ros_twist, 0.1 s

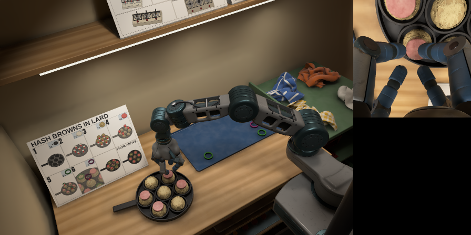R 497 440 93, 0 0 -100, 71 71 0, 30, tips 0 -25 157, 25 0 158, 0 24 157, -24 0 157. Base. Camera -227 685 1024, 69 -30 -66, -47 -88 -9

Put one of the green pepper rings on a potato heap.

twist: {linear: {x: 0.029, y: -0.214, z: 0.047}, angular: {x: 0.00, y: 0.00, z: 0.00}}
gripper: {position: 0.031}
thumb: {thumb_x: 0.000, thumb_y: 0.000, thumb_z: 0.000}
index: {index_x: 0.000, index_y: 0.000, index_z: 0.000}
middle: {middle_x: 0.000, middle_y: 0.000, middle_z: 0.000}
ring: {ring_x: 0.000, ring_y: 0.000, ring_z: 0.000}
cmd_vel: {linear: {x: 0.000, y: 0.000}, angular: {z: 0.00}}
